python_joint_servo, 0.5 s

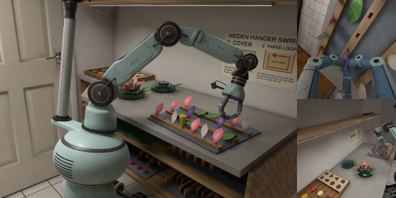R joints 59 36 72 -10 86 -42, 185 -477 78, -45 12 -89, 85 -24 -46, 3, tips 0 -11 133, 8 5 132, -7 5 132. Torso joints 167. Base. Camera -830 -818 499, 77 55 -32, 59 -81 2
arm.servo_j([1.036, 0.624, 1.264, -0.170, 1.501, -0.737])
arm.gripper.move(0.003)
arm.move_thumb(0.000, -0.011, 0.133)
arm.move_index(0.008, 0.005, 0.132)
arm.move_middle(-0.007, 0.005, 0.132)
torso.move(0.167)
base.move(0.000, 0.000, 0.000)

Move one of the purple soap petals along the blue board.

arm.servo_j([1.033, 0.609, 1.252, -0.176, 1.535, -0.739])
arm.gripper.move(0.000)
arm.move_thumb(0.000, -0.006, 0.130)
arm.move_index(0.006, 0.002, 0.130)
arm.move_middle(-0.005, 0.000, 0.129)
